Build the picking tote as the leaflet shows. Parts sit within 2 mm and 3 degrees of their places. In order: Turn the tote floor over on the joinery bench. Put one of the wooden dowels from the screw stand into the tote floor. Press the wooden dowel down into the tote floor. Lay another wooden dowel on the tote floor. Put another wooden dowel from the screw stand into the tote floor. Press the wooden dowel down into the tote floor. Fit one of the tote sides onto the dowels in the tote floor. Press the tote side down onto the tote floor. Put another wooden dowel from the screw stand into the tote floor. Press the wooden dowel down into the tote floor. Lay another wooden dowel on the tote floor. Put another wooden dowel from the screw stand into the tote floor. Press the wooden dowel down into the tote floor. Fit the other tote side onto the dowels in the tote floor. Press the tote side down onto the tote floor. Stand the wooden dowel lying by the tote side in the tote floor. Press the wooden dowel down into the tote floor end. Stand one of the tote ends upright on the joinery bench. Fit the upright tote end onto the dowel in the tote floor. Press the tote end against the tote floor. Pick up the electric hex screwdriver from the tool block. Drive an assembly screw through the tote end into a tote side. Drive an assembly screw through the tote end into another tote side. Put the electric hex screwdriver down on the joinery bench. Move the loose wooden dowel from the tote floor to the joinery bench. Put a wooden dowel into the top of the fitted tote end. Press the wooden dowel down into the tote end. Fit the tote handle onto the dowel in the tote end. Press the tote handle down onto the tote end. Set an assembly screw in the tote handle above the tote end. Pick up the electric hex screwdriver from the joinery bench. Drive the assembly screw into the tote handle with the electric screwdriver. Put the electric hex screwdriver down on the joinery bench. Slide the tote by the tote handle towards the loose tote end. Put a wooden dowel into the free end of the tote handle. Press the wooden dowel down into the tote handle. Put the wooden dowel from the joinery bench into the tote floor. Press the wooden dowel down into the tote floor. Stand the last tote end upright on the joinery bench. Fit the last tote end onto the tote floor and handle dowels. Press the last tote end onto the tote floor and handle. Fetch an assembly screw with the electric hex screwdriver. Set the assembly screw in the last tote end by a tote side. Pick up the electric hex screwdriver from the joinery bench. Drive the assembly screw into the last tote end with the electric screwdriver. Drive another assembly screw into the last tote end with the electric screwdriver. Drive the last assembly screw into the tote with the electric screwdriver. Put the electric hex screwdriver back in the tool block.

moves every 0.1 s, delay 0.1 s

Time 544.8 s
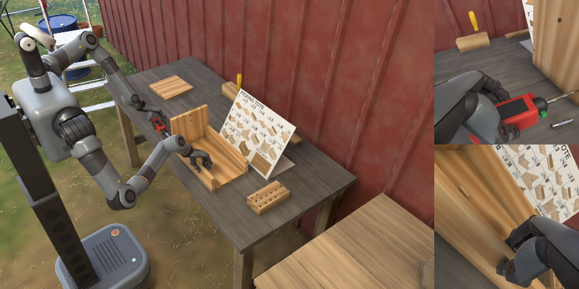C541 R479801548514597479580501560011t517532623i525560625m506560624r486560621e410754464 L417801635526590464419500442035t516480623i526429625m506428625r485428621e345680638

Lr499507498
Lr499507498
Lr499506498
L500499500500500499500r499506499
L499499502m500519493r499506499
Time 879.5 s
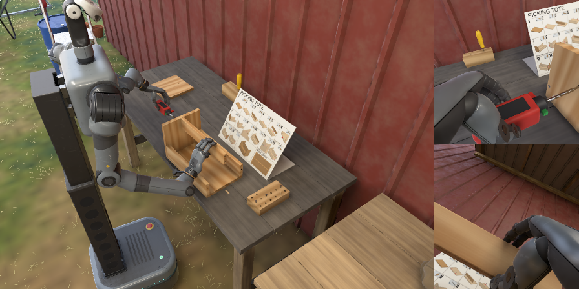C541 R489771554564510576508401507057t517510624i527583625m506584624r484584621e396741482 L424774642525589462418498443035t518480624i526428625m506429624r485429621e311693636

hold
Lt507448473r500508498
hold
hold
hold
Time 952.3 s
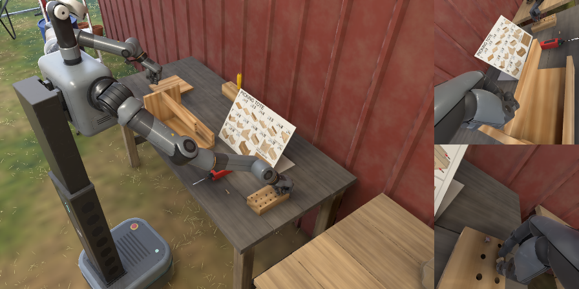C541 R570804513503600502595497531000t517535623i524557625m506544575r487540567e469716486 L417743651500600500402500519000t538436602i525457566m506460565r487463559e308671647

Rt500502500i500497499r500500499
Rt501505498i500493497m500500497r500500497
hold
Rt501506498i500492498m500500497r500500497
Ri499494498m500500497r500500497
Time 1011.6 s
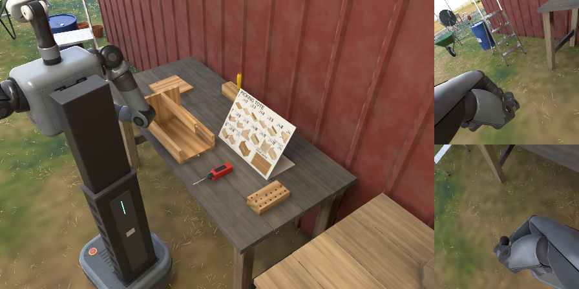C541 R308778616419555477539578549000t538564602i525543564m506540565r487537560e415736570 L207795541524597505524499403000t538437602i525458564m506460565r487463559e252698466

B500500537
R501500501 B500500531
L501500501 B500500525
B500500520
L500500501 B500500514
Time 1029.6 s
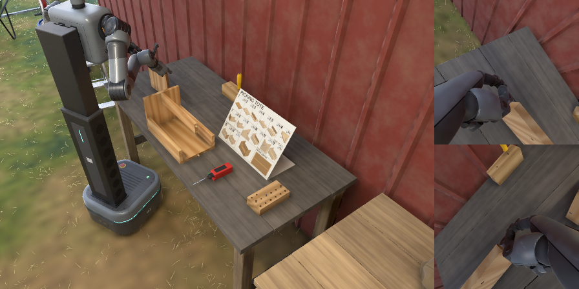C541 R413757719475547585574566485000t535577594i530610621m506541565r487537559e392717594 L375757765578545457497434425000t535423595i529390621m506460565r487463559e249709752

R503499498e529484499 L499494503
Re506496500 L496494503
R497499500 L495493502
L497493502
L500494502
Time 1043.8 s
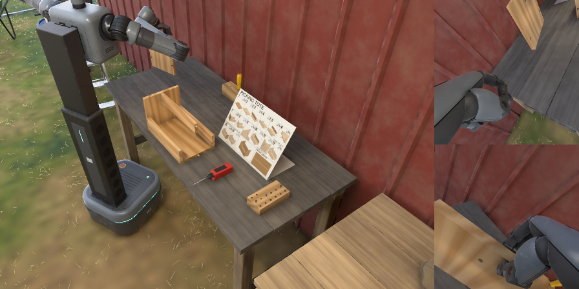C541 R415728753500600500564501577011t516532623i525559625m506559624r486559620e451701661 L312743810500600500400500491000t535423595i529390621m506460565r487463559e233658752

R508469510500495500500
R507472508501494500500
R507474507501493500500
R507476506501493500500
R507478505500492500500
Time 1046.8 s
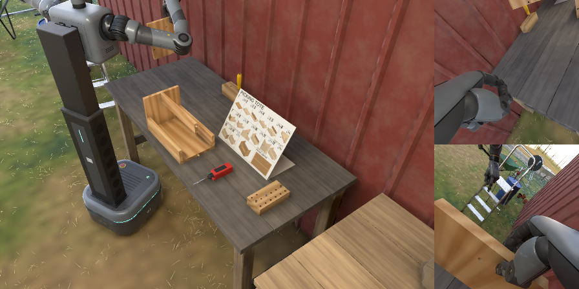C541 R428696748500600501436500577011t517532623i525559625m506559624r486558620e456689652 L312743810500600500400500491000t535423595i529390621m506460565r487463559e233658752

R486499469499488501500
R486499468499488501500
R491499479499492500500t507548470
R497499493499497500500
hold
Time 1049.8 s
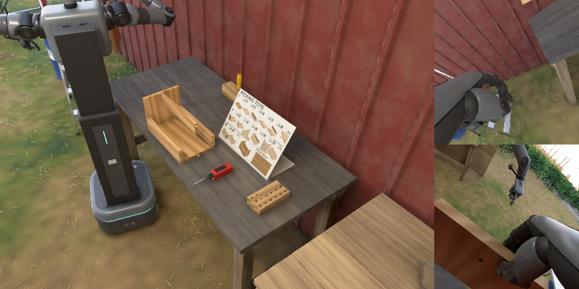C541 R334696780500600500402500481011t517532623i525559625m506559624r486558621e424690748 L204743746500600500442500419000t535423595i529390621m506460565r487463559e199658647

R502499500 L502500501 B499500504
B494500500
R501498499 B486500499
B477500499
B469500500
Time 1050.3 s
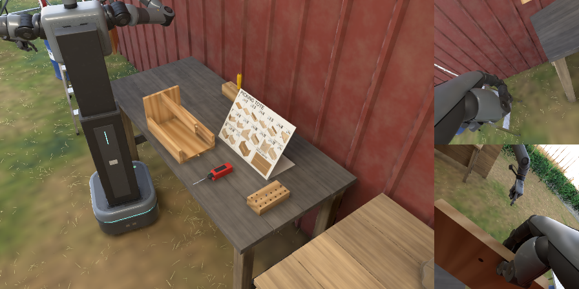C541 R334697779500600500402500479011t517532623i525559625m506559624r486558621e424690745 L204744743500600499443499418000t535423595i529390621m506460565r487463559e200658644

L501497495 B461500500
B455500500
B449500500
B443500500
B439500500
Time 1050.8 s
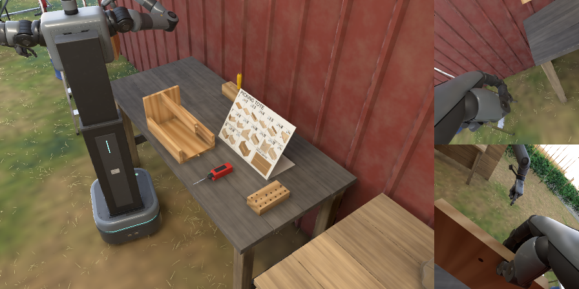C541 R342696757500600500402500479011t517532623i525559625m506559624r486558621e432690725 L212743721500600500443500418000t535423595i529390621m506460565r487463559e207658623

B436500500
B432500501
B431500501
B429500500
B430500500
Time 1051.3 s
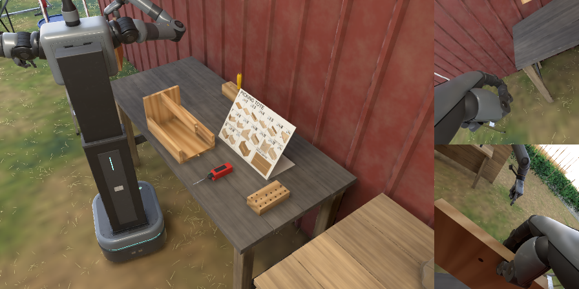C541 R355696723500600500402500479011t517532623i525559625m506559624r486558621e445690691 L225743687500600500443500418000t535423595i529390621m506460565r487463559e220658589

B432500500
B434500500
B438500500
B442500500
B447500500
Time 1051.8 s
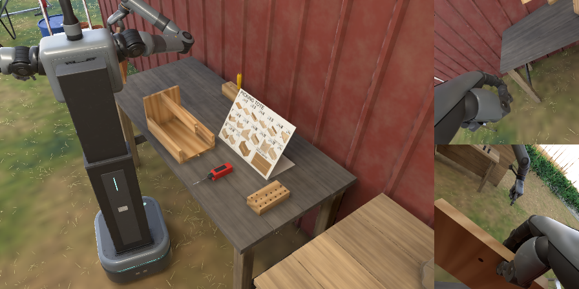C541 R368696688500600500402500479011t517532623i525559625m506559624r486558621e458690657 L238743652500600500443500418000t535423595i529390621m506460565r487463559e233658555

B453500500
B460500500
B467500500
B475500500
B484500500
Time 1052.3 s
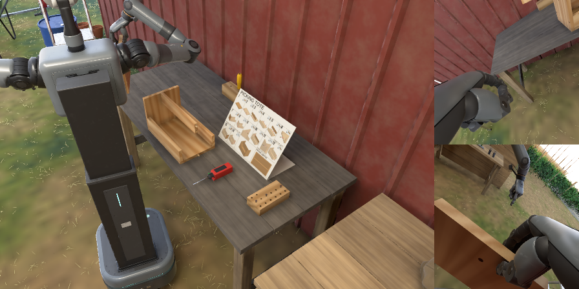C541 R377696665500600500402500479011t517532623i525559625m506559624r486558621e466690634 L247743629500600500443500418000t535423595i529390621m506460565r487463559e242658532

B492500500
B498500498
B500500491
B500500482
B500500472
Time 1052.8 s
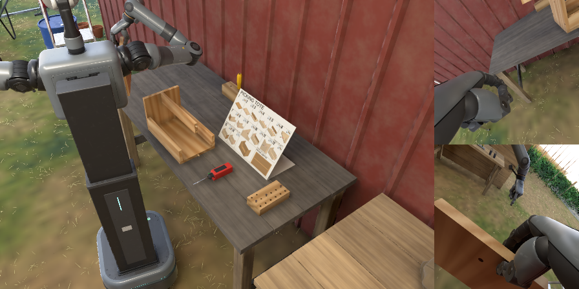C541 R379696662500600500402500481011t517532623i525559625m506559624r486558621e470690627 L249743627500600500442500419000t535423595i529390621m506460565r487463559e243658531

R503498498500501500500 L503498499 B500500463
Rt508548471i497467481r500493497 B500500455
L501500501 B500500449
R501499500 B500500443
L500500500 B500500437
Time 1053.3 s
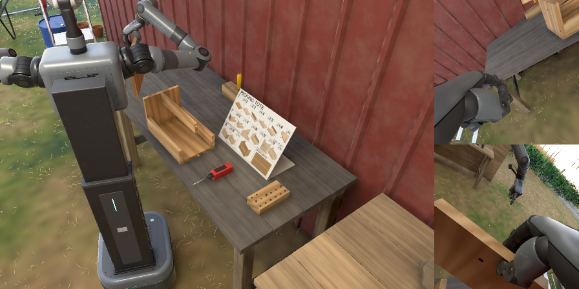C541 R396696659500600500400500495011t517532623i525559625m506559624r486558620e480690614 L262743644500600500431500427000t535423595i529390621m506460565r487463559e242658548

B500500431
L501499499 B500500426
B500500422
B500500419
L501500500 B500500418
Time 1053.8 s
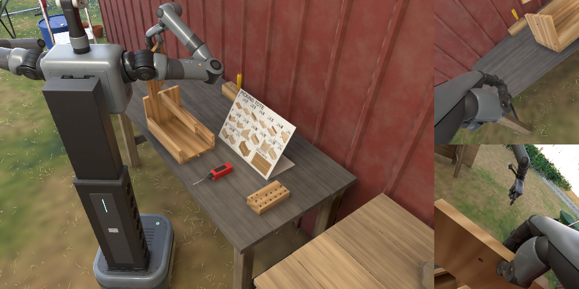C541 R426696649500600500402500522011t517532623i525559625m506559624r486558620e495690583 L292743669500600500415500448000t535423595i529390621m506460565r487463559e248659582

R500498499 B500500418
B500500419
B500500420
B500500422
B500500425
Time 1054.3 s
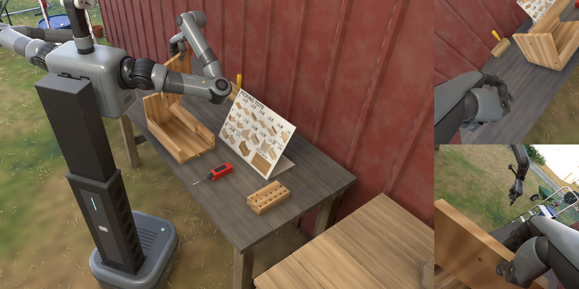C541 R455696628500600500414500550011t517532623i525559625m506559624r486558620e501690544 L335743688500600500403500476000t535423595i529390621m506460565r487463559e265659618

B500500429
B500500434
B500500441
L498499500 B500500448
B500500456
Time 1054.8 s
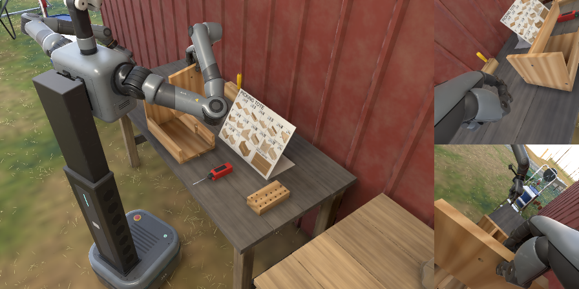C541 R475696603500600500430500571011t517532623i525559625m506559624r486558620e497690510 L374743693500600500400500502000t535423595i529390621m506460565r487463559e288659643

R498498501 L498500500 B500500463
B500500471
B500500480
B500500489
R499499501 L498500500
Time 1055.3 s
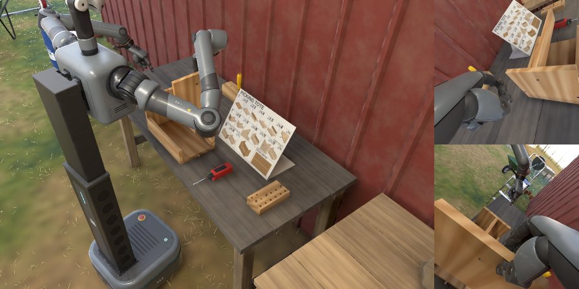C541 R481696590500600500440500580011t517532623i525559625m506559624r486558620e491690494 L393743691500600500401500515000t535423595i529390621m506460565r487463559e302659653

hold
hold
hold
hold
hold
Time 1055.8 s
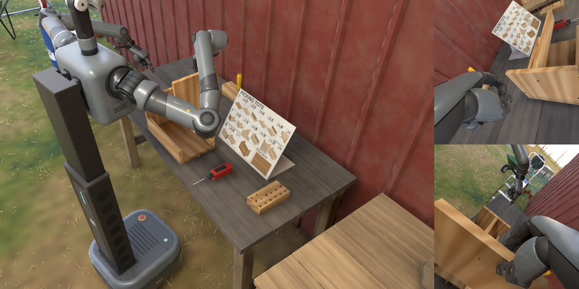C541 R481696589500600500440500580011t517532623i525559625m506559624r486558620e491690494 L393743691500600500401500516000t535423595i529390621m506460565r487463559e303658653

Lt501500500i500499499
Lt508496499i501493496m500501512r500501504
Rm500482490r500494498 Lt517489495i502480488m500486544r500499527
Lt520482488i503476484m500436559r498465557
Lt514479482i503478482m500391524r493409544
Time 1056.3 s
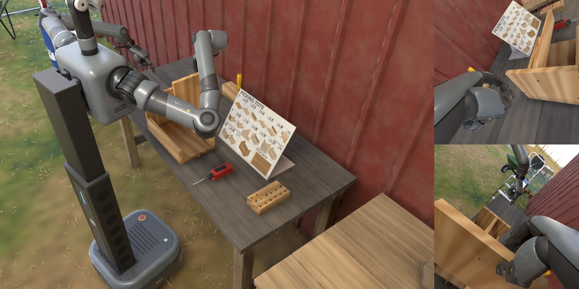C541 R482696589500600500440500580011t517532623i525559625m506559624r486558620e491690494 L393743691500600500401500516000t544419594i530382616m506462583r487465568e303658653

Lt506484485i502486487r491400511
Lt498490490i501492492r494434485
Lt499498498i500500501m500489492
Lt504506505i497530519m500513509r500501501
Lt502516514i492579513m500569516r504541517
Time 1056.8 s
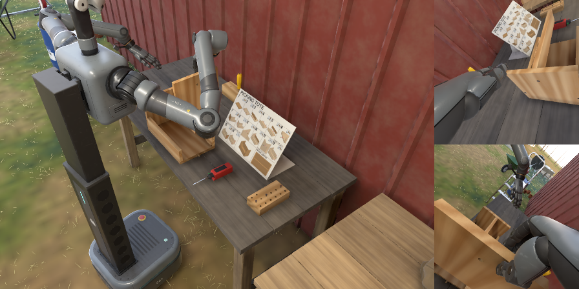C541 R482696589500600500440500580011t517532623i525559625m506559624r486558620e491690494 L393743691500600500401500516025t558397575i533358598m506353607r479363604e303658653

Lt493525520i492593473m500601483r508588498
Lt479532522i496563448m500583448r507588460
Lt479523514i499522459m500537447r503553440
Lt486510505r500514461
Lt494504500i500500496m500501493
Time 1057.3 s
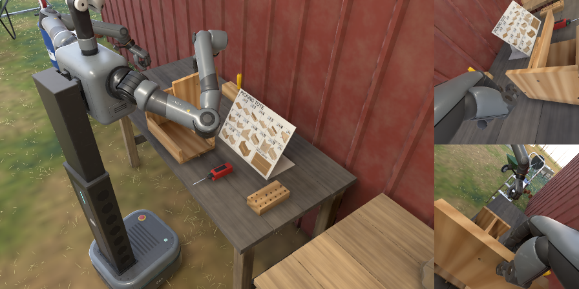C541 R482696589500600500440500580011t517532623i525559625m506559624r486558620e491690494 L393743691500600500401500516000t544430601i525458571m506460576r487462577e303658653

Lt497502500i500500498m500499494r500499494
R500500499 L501508498499499500500i500500498
R502502497499498502500 L505527494498496500500i500500498m500499497
R504508496498497503500 L508543490496494500500t499501500r500500499
R504519497498498502500 L509549489495494500500t499500500i500499498
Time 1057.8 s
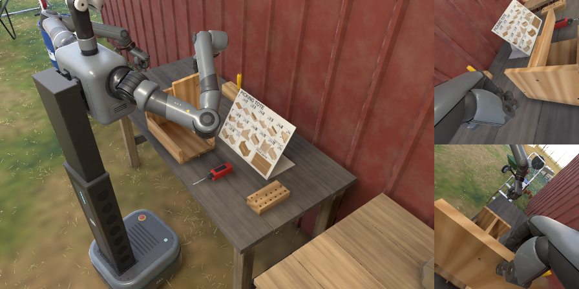C541 R482697589499600500439500579011t517532623i525559625m506559624r486558620e491690494 L394748690500600498401500513000t539436602i525458568m506459565r487462560e303662654

R502531498498499501500 L510549488496494500500t499500500
R501542499499499501500 L509548488496493500500i500499498
R500550499 L509548488496493500500
R499554499 L509548488496493500500i500500499e512532501
R499552499 L509548488496494499500t499499500i500501499e514531500
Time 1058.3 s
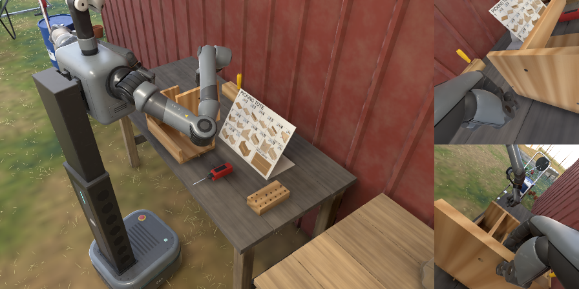C541 R483720588497600498437500578011t517532623i525559625m506559624r486558620e485699489 L400778683500599488400500500000t538436602i525457565m506459565r487462559e310684657

R500546500 L509548489496494499500
R500542500 L509549489496493500500
R499540500 L509549489496493500500i500501499
R499540499 L509548489497493500500
R500540499 L509548488496494500500
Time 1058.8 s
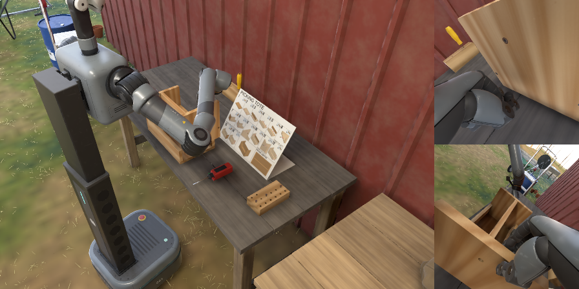C541 R483743588497600498437500578011t517532623i525559625m506559624r486558620e480705487 L405802677503598480401500488000t538437602i525457565m506459565r487462559e318700655

R500540499 L508540491497495500500
R500540500 L504521495499497500500
R499534500
R499517500
hold
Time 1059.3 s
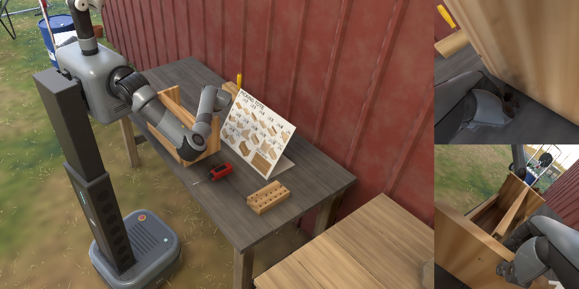C541 R483765588497600498437500578011t517532623i525559625m506559624r486558620e476712488 L408818673504597476402499481000t538437602i525458565m506459565r487462559e325711651

hold
hold
hold
hold
R500498499t508547472
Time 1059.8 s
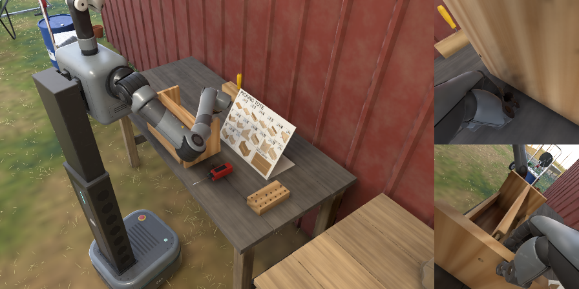C541 R483766588497600498437500578011t517532623i525559625m506559624r486558620e476712488 L408818673504597476402500481000t538437602i525458565m506459565r487462559e325711651

hold
Li500500499
Lt500499499
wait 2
R497500503499500501500 Lt499499499i500501499
R494502507499500502500
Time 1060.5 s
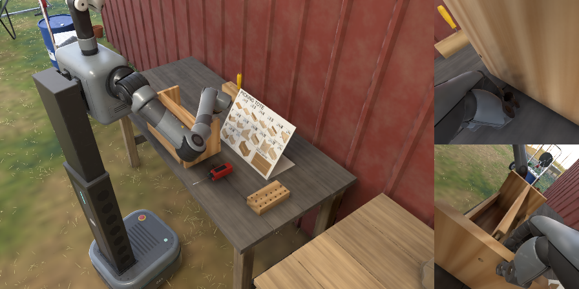C541 R483766588497600498437500578011t517531623i525559625m506559624r486558620e476712488 L408818673504597476402500481000t538437602i525457565m506459565r487462559e325711651

R494502508
R496502506499500501500
R498500503
R499499501
hold
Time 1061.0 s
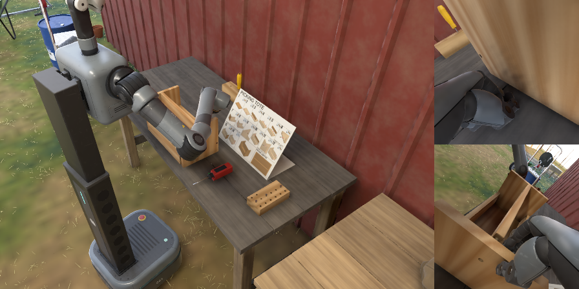C541 R481768591495600497437500578011t517531623i525559625m506559624r486558620e476714491 L408818673504597476402500481000t538437602i525458565m506459565r487462559e325711651

hold
L505502497
L509504494501501499500e507502502
R500499500500499500500 L509504493e506501501
R500499500 L506502493
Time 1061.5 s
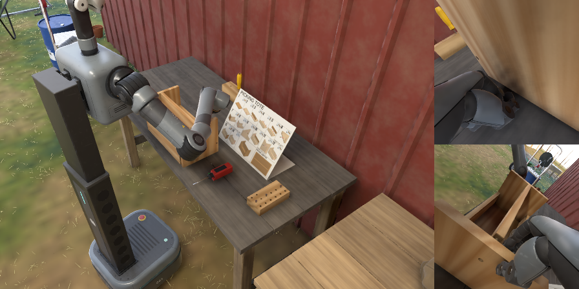C541 R481768591495600497437500578011t517531623i525559625m506559624r486558620e476714491 L411819672505597477402501482000t538437602i525458565m506459565r487462559e327712652

R498499501 L503501495
R497499502500500501500
R497498503
R498498503
R498498502
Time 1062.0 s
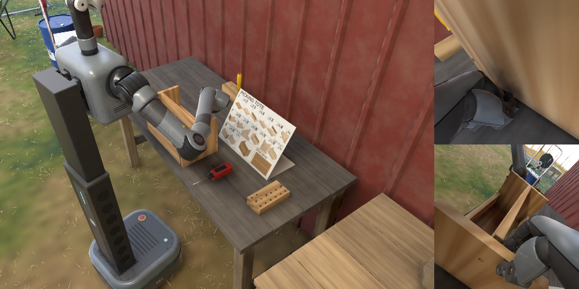C541 R480768592495600497436499577011t517531623i525559625m506559624r486558620e476714492 L412820670505597477402501482000t537437602i525458565m506459565r487462559e328712651

R498498502
R498498502
hold
Li500500499
hold
hold
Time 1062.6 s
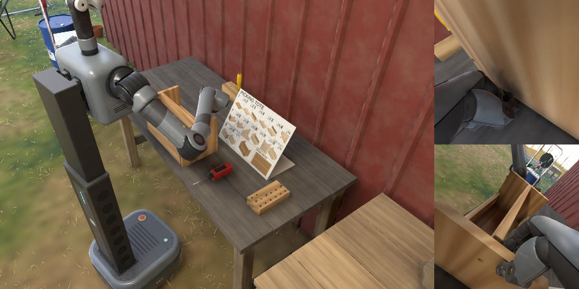C541 R480768592495600497436499577011t517531623i525559625m506558624r486558620e476715492 L412820670505597477402501482000t537437602i525458565m506459565r487462559e328712651

R498498502
R497498503 Lt500498499
R497498503 Lt499497499
R497498504
hold
hold
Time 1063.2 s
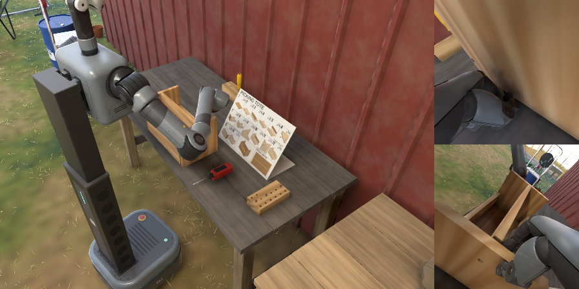C541 R480768593495600497437500577011t517531623i525558625m506558624r486558620e476715493 L412819670505597477402501482000t537437603i525457565m506459565r487462559e328712651

R498498500 Lt500497498
R500499498501500500500t505539482i498475487m500487494r500496499
Rt501514496i499491497m500495498r500499500
Rt500499500i500501500m500501500r500501500
Rt500499500r500501500 Lt499497498
Rt500499500i500501500m500502500r500502500 Lt500499499
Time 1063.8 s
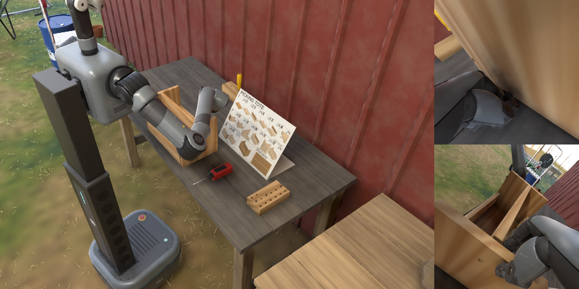C541 R480768593496600498436499577014t517529624i525560625m506559624r486558621e476715492 L412820670505597477402501482000t537436602i525457565m506459565r487462559e327712651

Rt500499500i500502500m500502500r500503500 Lt500500499
Rt500496499i501506499m500506499r499506500 Li500500499
Rt500491499i501511499m500511500r499511500
Rt500490500i501512500m500513501r499513500
Rt500494501m500509501
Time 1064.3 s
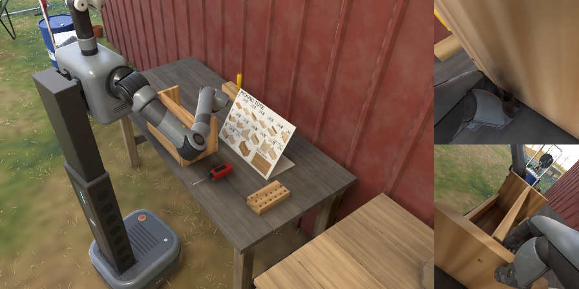C541 R480768592495600497436499577030t517522623i526569624m506568624r486568621e476714492 L412820670505597477402501482000t538437602i525457564m506459565r487462559e328712651

hold
hold
R500498500t500501500
R501486500
R501474501 Li500501500
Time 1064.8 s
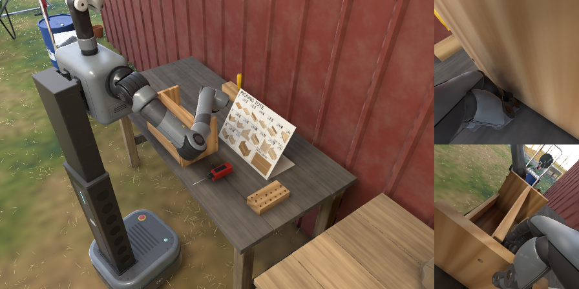C541 R480768592495600497437499577040t517518624i526574625m506575625r485575621e476714492 L412820670505597477402501482000t538437602i525457564m506459565r487462559e328712651

R501469501 Lt499499500
R501471500
R501482500
hold
hold
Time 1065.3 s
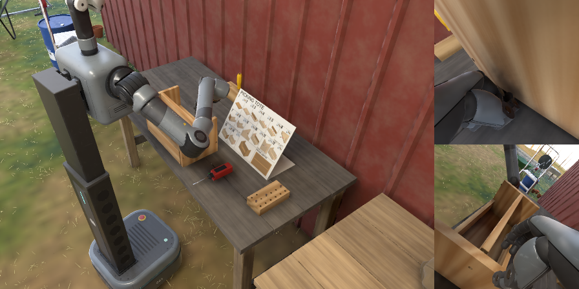C541 R480754593495600497436499577040t517518624i526574625m506575625r485575621e479710491 L412820670505597477402501482000t537437602i525458565m506459565r487462559e328712651

hold
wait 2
R499500501
hold
R500501500
hold
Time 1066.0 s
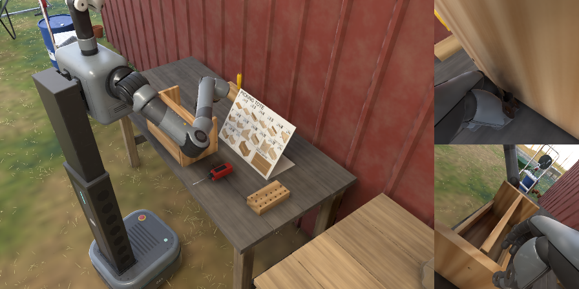C541 R480754593495600497436499577040t517518624i526574625m506575625r485575621e479711492 L412820670505597477402501482000t537437602i525458565m506459565r487462559e328712651

hold
Ri500501500
Rt515506500i501511500m500505501r500501500
Rt540525494i503532496m500526503r499513502
Rt551546478i505550486m500548497r497537498
Rt537561462i506552475m500562482r495555486
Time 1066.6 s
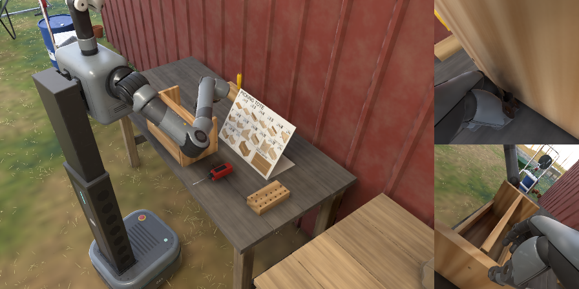C541 R480754593495600497436499577044t535526624i527588625m506584627r485578621e479711492 L412820670505597477402501482000t537437602i525458565m506459565r487462559e328712651

Rt502562456i504531481m500546479r495551476
Rt486542471i502513489m500527481r497531479
Rt490515490i501505495m500506495r499509493
Rt496501502i498483511m500492506r500498502
Rt500488512i493433514m500448521r503473517
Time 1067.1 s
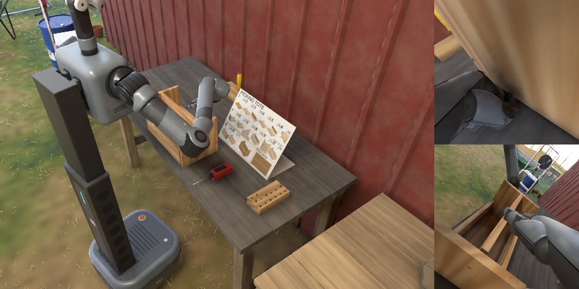C541 R480754593495600497436499577027t562600576i533639601m506649606r478641600e479711492 L412820670505597477402501482000t537437602i525458565m506459565r487462559e328712651

Rt492479519i492407483m500405497r507422511
Rt479471521i495429451m500409456r508403471
Rt479476514m500447443r505431445
Rt485486507i500496478r501475452
Rt494495502
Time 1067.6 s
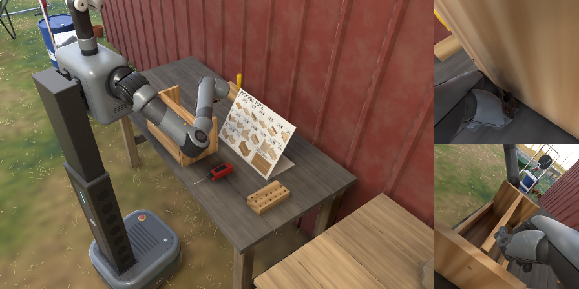C541 R480754593495600497436499577000t543569600i525542570m506540575r487537574e479711492 L412820670505597477402501482000t537437602i525458565m506459565r487462559e328712651

Rt497498501i500500498m500500494r500500493
R500499499500501500500t498498501i500500498m500501495r500501495
R500494496500506501500t499498501i500500498
R500489493500512502500t498499500i500500498
R500488492500513502500i500500498
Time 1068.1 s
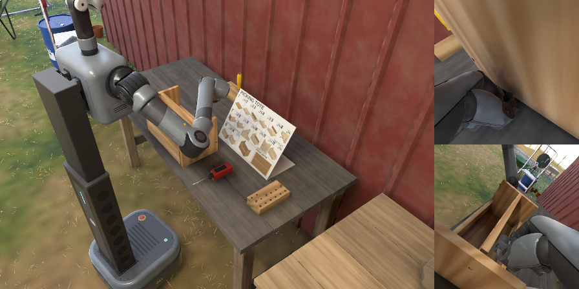C541 R480753592494600497440499580000t540565602i525542567m506540565r487537560e479710490 L412820670505597477402501482000t537437602i525458565m506459565r487462559e328712651

R500490492500513502500i500500498
R500492493499512502500t498501499i500500498
R500493494499511503500
R500494494500512502500
R500495492500513502500
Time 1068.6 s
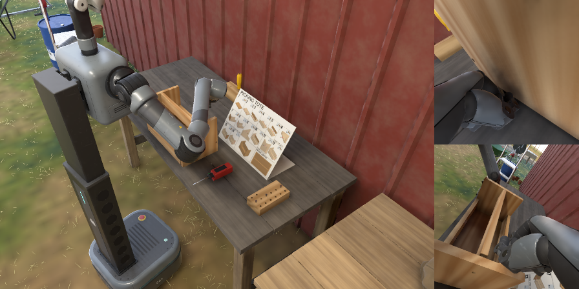C541 R480748588490599498460497592000t538564602i525542565m506540564r487537560e475708482 L412820670505597477402501482000t537437602i525458565m506459565r487462559e328712651

R500496491500514503500
R500496491500515503500
R500498490500516502500
R500498490500517502500t499501500
R500499490499518503500
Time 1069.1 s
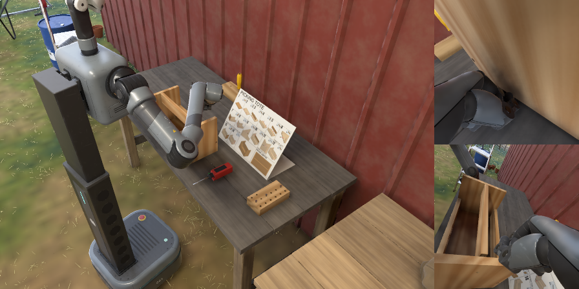C541 R480746583485599502490496599000t538564602i525542565m506540564r487537560e467708472 L412820670505597477402501482000t537437602i525458565m506459565r487462559e328712651

R500500489499519504500
R500502489500517503500
R500504491500515502500
R500507492499514502500t499500499i500500499
R500510493499513502500
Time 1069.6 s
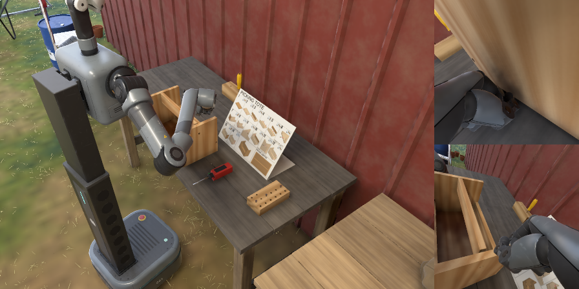C541 R480746578481598507520497598000t538564602i525542565m506540564r487537560e459709466 L412820670505597477402501482000t537437602i525458565m506459565r487462559e328712651

R499512494500511502500
R499515494500509501500
R500519494500508501500t500502500
R500521495500507501500
R500524496500506501500
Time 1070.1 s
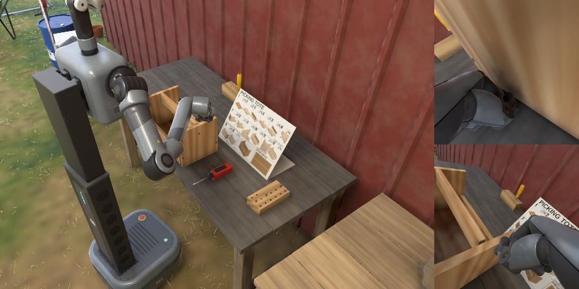C541 R480754575479597510540499592000t537563602i525543565m506540564r487537560e449712464 L412820670505597477402501482000t537437602i525458565m506459565r487462559e328712651

R500527498500505501500t499501499
R500530498499504501500
R500533498500503500500
R500537499
R500540499
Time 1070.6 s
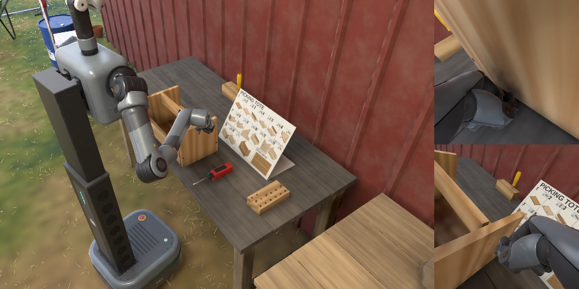C541 R480769573479597512548500588000t537563602i525543565m506540564r487537560e443717465 L412820670505597477402501482000t537437602i525458565m506459565r487462559e328712651

R500542500
R500542500
R501543500
R501543500
R500543500
